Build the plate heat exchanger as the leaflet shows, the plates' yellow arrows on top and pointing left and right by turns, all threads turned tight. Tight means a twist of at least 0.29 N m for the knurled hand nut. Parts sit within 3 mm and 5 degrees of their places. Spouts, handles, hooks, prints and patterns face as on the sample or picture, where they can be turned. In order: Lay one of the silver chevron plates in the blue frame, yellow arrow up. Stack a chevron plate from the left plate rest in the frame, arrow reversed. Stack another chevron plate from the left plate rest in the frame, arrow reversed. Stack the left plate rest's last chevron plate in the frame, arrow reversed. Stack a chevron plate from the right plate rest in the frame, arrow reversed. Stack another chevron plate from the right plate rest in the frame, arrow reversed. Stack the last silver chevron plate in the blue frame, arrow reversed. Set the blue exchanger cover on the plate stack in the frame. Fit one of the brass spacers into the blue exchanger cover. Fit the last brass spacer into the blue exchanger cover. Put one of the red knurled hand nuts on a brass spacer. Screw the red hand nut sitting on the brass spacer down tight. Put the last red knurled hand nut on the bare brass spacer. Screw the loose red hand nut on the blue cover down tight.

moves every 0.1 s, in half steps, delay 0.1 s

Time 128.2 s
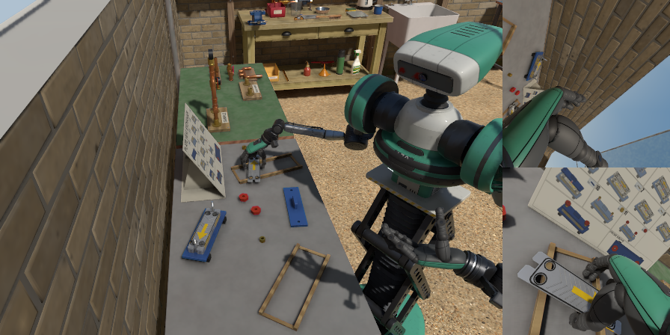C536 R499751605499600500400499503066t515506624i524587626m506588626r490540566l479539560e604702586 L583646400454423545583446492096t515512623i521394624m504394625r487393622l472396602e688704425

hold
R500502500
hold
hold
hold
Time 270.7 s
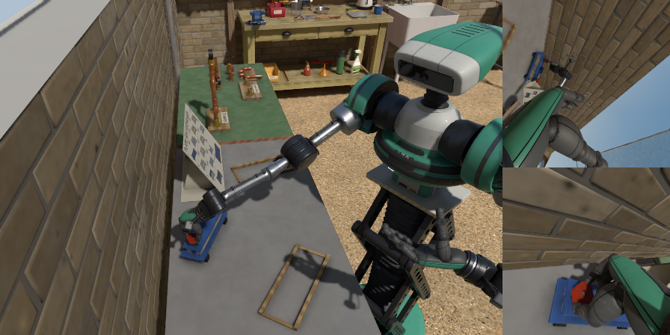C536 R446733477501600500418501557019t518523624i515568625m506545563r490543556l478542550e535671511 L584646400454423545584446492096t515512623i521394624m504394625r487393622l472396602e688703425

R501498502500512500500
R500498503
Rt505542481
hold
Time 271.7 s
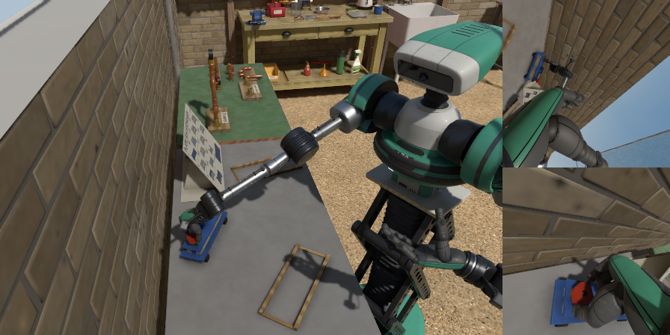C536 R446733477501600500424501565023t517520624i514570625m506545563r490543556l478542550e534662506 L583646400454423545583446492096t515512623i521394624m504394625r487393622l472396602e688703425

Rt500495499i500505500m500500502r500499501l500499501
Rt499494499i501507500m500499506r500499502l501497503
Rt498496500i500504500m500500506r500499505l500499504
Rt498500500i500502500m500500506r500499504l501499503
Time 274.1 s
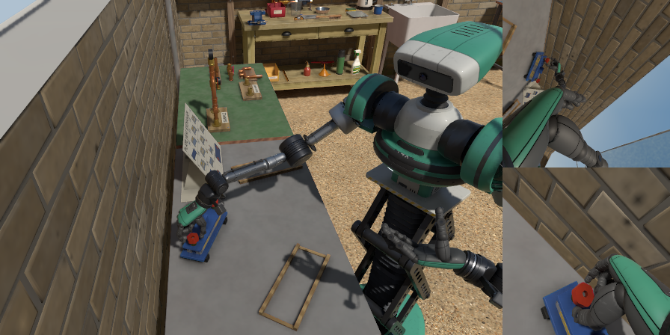C536 R446733476501600500406501466029t515516624i515577625m506543574r490540566l479539560e536686536 L583646400454423545583446492096t515512623i521394624m504394625r487393622l472396602e688703425

R500500503t500504500i500496500
hold
Rt500504500i500496500
Rt500504500i500496500
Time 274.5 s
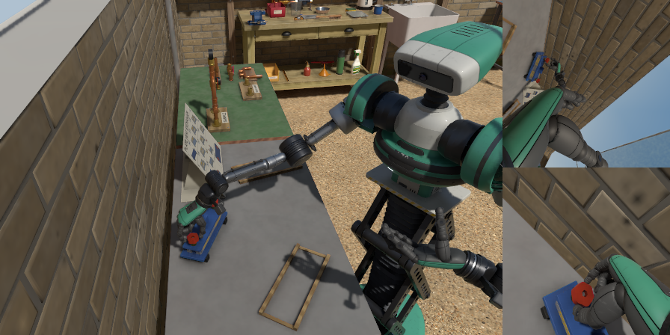C536 R446733476501600500406501467025t515519624i515574625m506543574r490540566l479539560e536686536 L583646400454423545583446492096t515512623i521394624m504394625r487393622l472396602e688703425

Ri500496500
Rt500498500i500496500
R500500500i500499500
Rt501515497i502487497m500500499r500500499l500500499
Rt503533490i505471489m500500497r500500497l500500497
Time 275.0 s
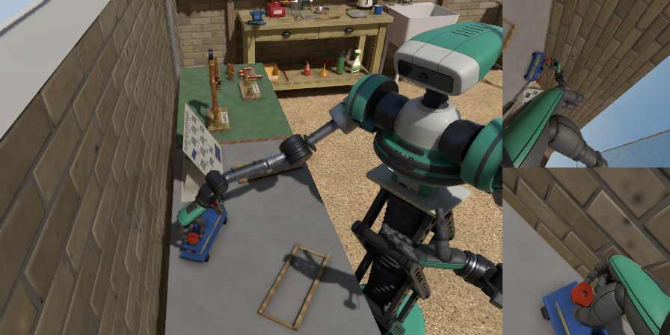C536 R446733476501600500406501467024t515519624i515571625m506543574r490540566l479539560e536686536 L583646400454423545583446492096t515512623i521394624m504394625r487393622l472396602e688703425

Rt505545482i507459480l501500497
Rm500500497r500500497
Ri506459479m500500497r500500497l501501498
Rt504543481m500500497l500500498
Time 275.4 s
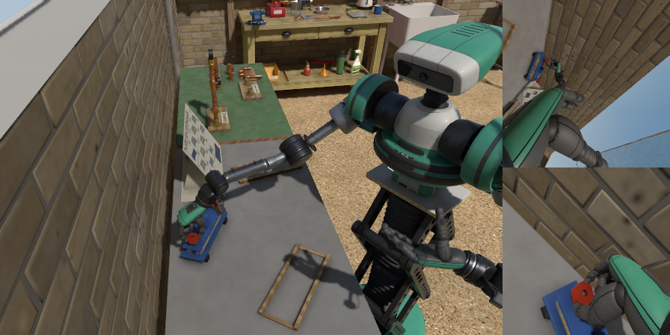C536 R446733476501600500406501467018t516523624i516569625m507543570r490540562l479539557e536686536 L583646400454423545583446492096t515512623i521394624m504394625r487393622l472396602e688703425

Rm500500497r500500497l500500498
Rm500500497r500500497l500500498
hold
R499500498500504500500m500500497r500501498l500501498
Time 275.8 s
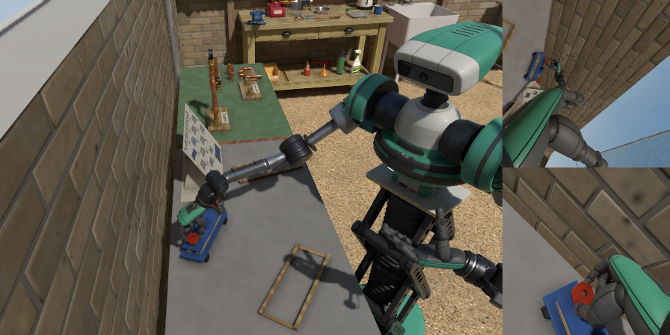C536 R446733476501600500406501467018t516523624i515569625m507543567r491540559l479540554e536686536 L583646400454423545583446492096t515512623i521394624m504394625r487393622l472396602e688703425

R499500498500512500500
R499500498500518500500
R497500500500522500500m500501499r499501499l500501499
R498500501501524502500
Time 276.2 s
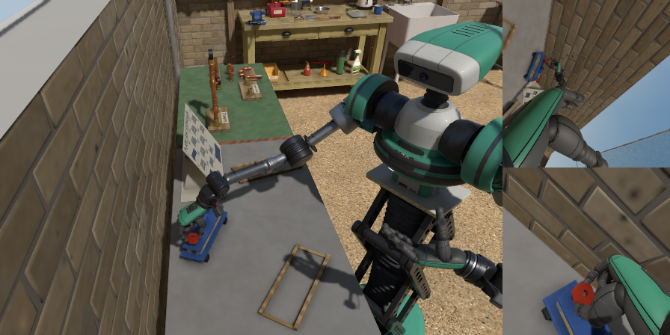C536 R446733476502600500404501474018t514523624i515569625m507543564r491541558l479541552e536686535 L584646400454423545584446492096t515512623i521394624m504394625r487393622l472396602e688703425

R498500501501524502500
R498500501500522500500t509542481m500501499r500501499
R497498503500522500500
R497498503500524500500t512542481r500501499l500500499
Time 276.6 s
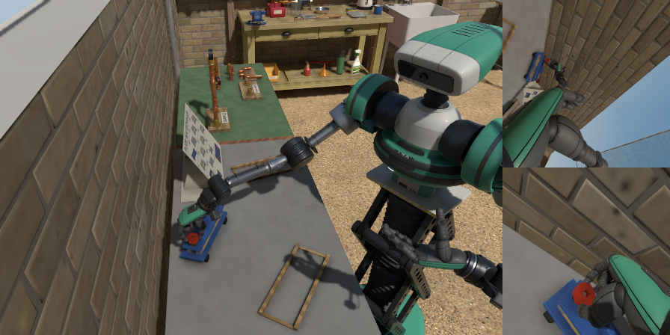C536 R446733476501600500400501491018t509524623i516568625m507545563r490542556l478542552e536686532 L584646400454423545584446492096t515512623i521394624m504394625r487393622l472396602e688703425

R498498504500524500500
R498498504501524502500t514543481i506460480
R498498504501524502500
R498498504500522500500
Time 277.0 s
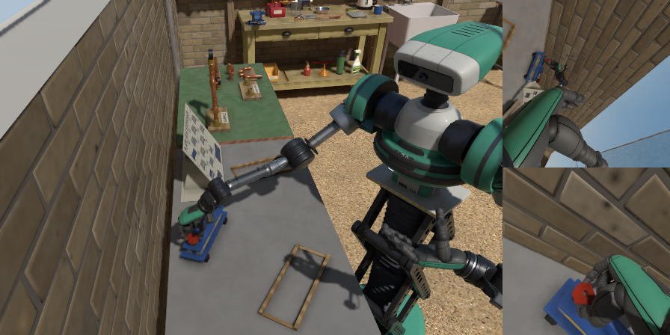C536 R446733476501600500400501506018t510524624i517568625m507545563r490542556l478542551e536685529 L583646400454423545583446492096t515512623i521394624m504394625r487393622l472396602e688703425

R498498501500516500500
R498498501500510500500
R498498501500508500500
R498498501500508500500
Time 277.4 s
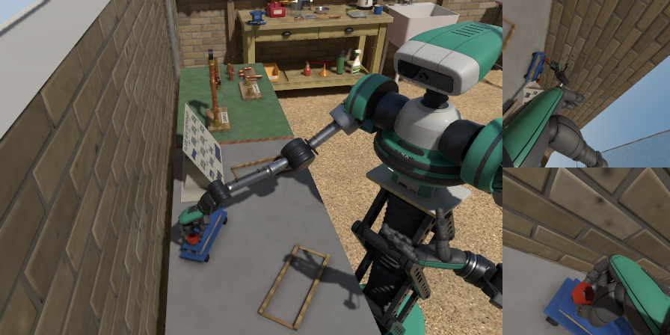C536 R446733476501600499401501517019t512523624i516568625m507545563r490543556l478542551e536684526 L583646400454423545583446492096t515512623i521394624m504394625r487393622l472396602e688703425

R498498501501510502500t513543480r500501500
R498498501501512502500
R498498501500516500500
R498498501500522500500
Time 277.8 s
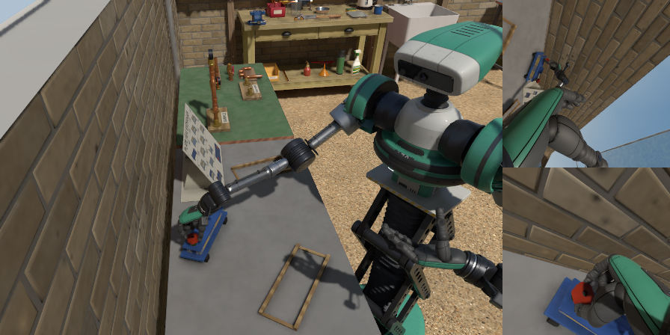C536 R446733476501600500403501524019t514523624i516568625m507545563r490543556l478542551e536683525 L583646400454423545584446492096t515512623i521394624m504394625r487393622l472396602e688703425

R498498501500524500500
R498498501501522502500
R500498503500516500500
R498498504500512500500t516543480i506460481
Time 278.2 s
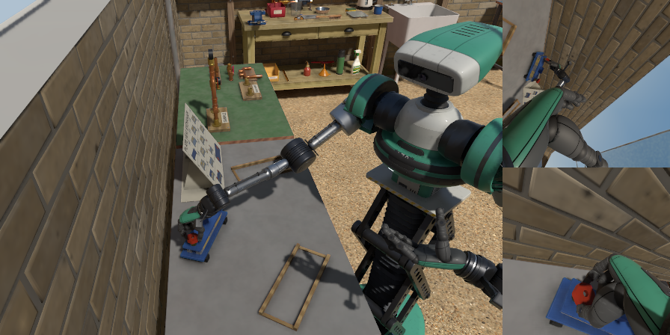C536 R446733476501600500407501537018t510524624i517568625m507545563r490543556l478542551e536681521 L583646399454423545583446492096t515512623i521394624m504394625r487393622l472396602e688703425

R498498504500510500500
R500498503500510500500
R500498503500510500500t518544480i506461481
R500500500500498500500
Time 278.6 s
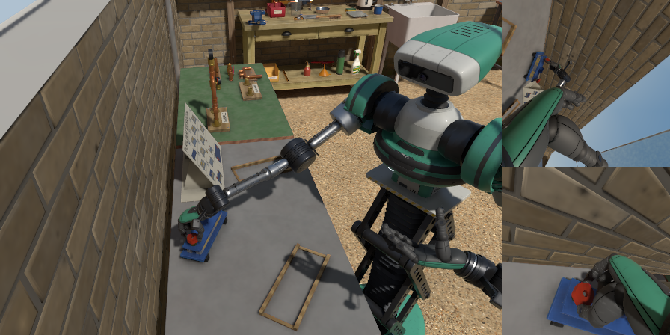C536 R446733476501600499409501542018t510524624i517568625m507545563r490543556l478542551e536679519 L583646400454423545583446492096t515512623i521394624m504394625r487393622l472396602e688703425

hold
Rt519544479
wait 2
Rt511524493i502479493
Rt499500500i500499500
Rt500499500i500501500
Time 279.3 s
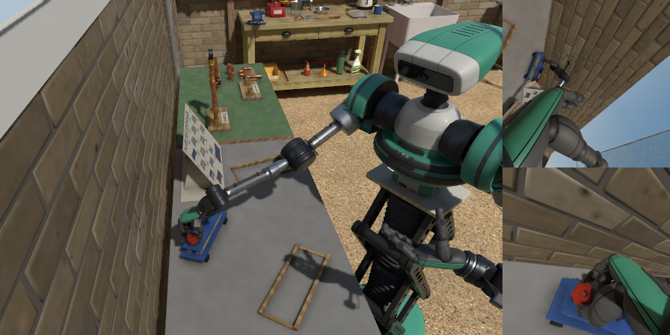C536 R446733476501600499408501539019t511523624i516568625m507545563r490543556l478542551e536680520 L583646400454423545583446492096t515512623i521394624m504394625r487393622l472396602e688703425

Rt501499500i500502500
Rt502499500i500502500
Rt502498500i500502500
Rt503492500i499509501m500499504r500498503l500499503
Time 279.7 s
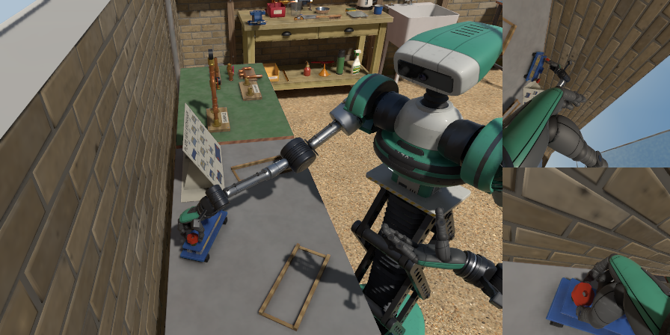C536 R446733476501600499409501541023t509520624i516571625m507545563r490543556l478542551e536680519 L583646400454423545583446492096t515512623i521394624m504394625r487393622l472396602e688703425

Rt503494500m500499506r500499503
Rt503497500i499505500m500500506r500498506l501498506
Rt502501501i499500500m500500506l501499504
Ri500498500m500500505
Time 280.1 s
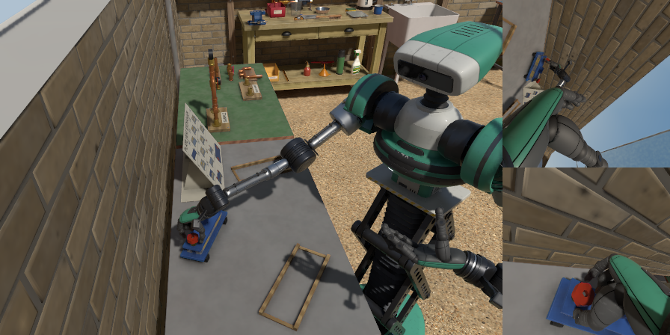C536 R446733476501600499409501541032t513514624i515579626m507544568r490542560l478540554e536679519 L583646400454423545583446492096t515512623i521394624m504394625r487393622l472396602e688703425

Rm500499504r500500502l500500502
Rt501501500r500500502
Rr500500502l500500502
Rm500500501r500500502
R500496500l501500501
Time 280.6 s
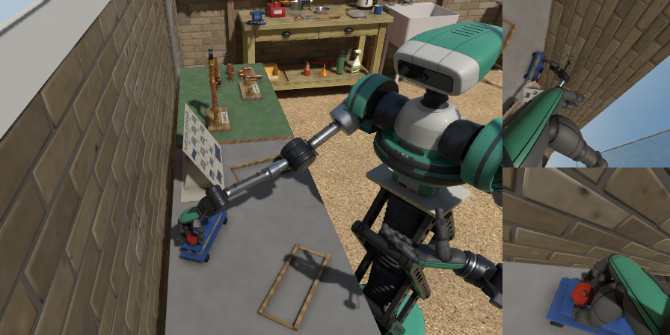C536 R446733476501600499409501541029t515516625i515577626m507543574r490541564l478539559e536679519 L583646400454423545583446492096t515512623i521394624m504394625r487393622l472396602e688703425

R500490500r500499501
R500480503
R501470507500498500500
R505468519500496500500
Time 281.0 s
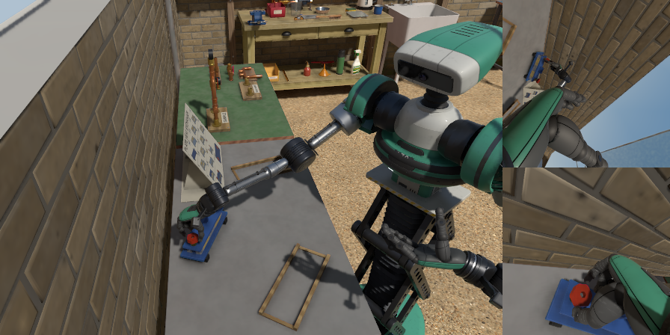C536 R446731477501600499409501541029t515516625i515577626m507543574r490540566l479539559e536679520 L583646400454423545583446492096t515512623i521394624m504394625r487393622l472396602e688703425

R511470535500494500500
R517478556500490500500
R522486575500486500500
R526494587500484500500
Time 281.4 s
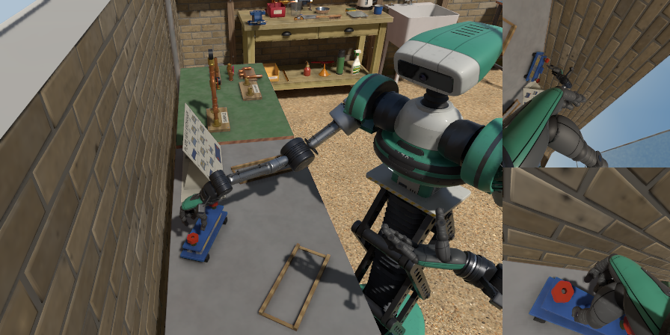C536 R448725485501600499406501535029t515516625i515577626m507543574r490540566l479539559e536685529 L583646400454423545583446492096t515512623i521394624m504394625r487393622l472396602e688703425

R529498593502482499500
R528500595502482499500
R528500595500482500500
R527502591499482498500
